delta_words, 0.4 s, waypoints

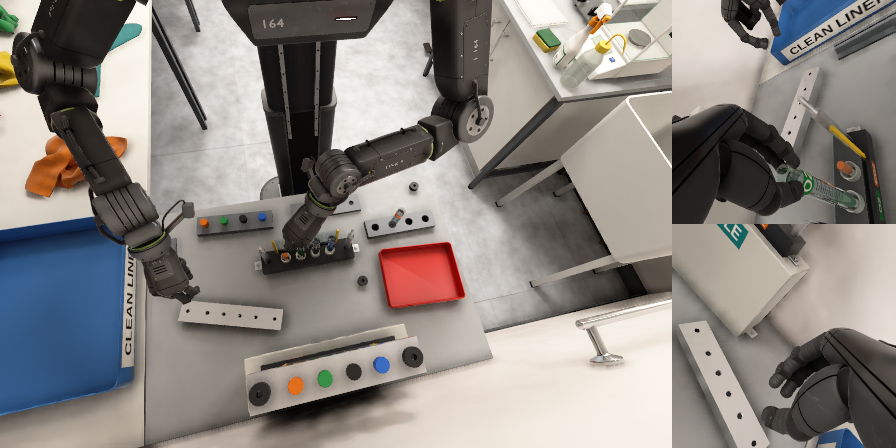R -250 637 111, 0 100 0, 37 0 -93, 16, tips 13 25 104, 20 54 105, 5 54 105, -8 34 56, -18 33 50. L -36 655 220, 1 100 -5, 71 3 70, 12, tips 12 -27 104, 19 -49 105, 5 -54 106, -9 -36 47, -17 -33 44. Base. Camera 829, 7 93 36, 100 -8 0

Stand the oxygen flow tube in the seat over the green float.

R right 0 tipaway 0 open 1t500500500i500500500m500500500r500500500l501500499 L down 13 close 12t501487495i500506498m500508497r500501499l500499500 B500500500
